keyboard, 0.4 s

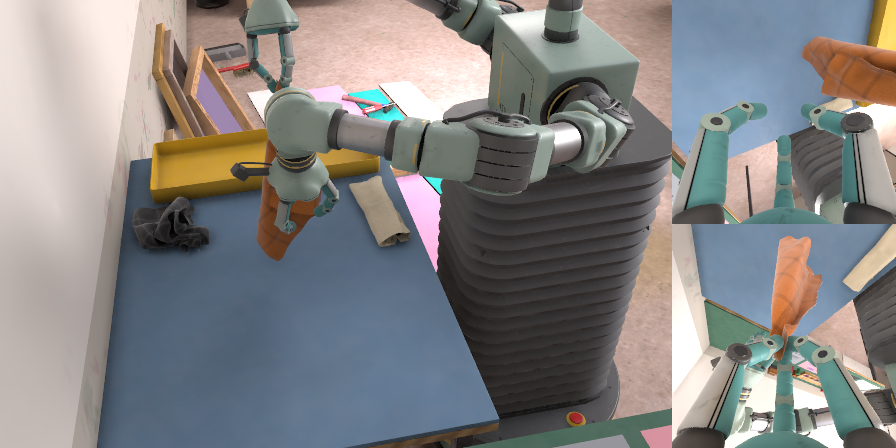R -131 558 1113, 7 91 -41, 99 0 16, 0, tips 0 -9 148, 6 6 149, -4 3 147. L -97 692 913, -6 93 35, -50 -33 80, 45, tips 0 30 146, 26 -15 147, -26 -15 147. Base. Camera 961, -3 62 78, 100 5 0

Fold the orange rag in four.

R> z17 L> f13 w4 i8 q11 l4
